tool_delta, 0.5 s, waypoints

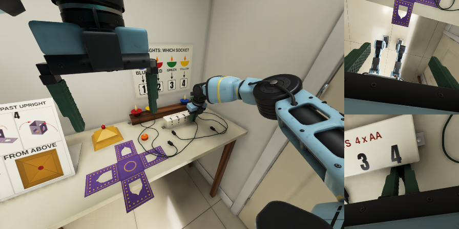R 129 387 610, -11 97 21, 88 0 47, 12. L -91 99 175, 0 100 0, 88 0 48, 110. Base. Camera 1203, 0 50 86, 100 0 0

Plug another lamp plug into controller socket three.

R500500500500500500522 L500500500 B500500500
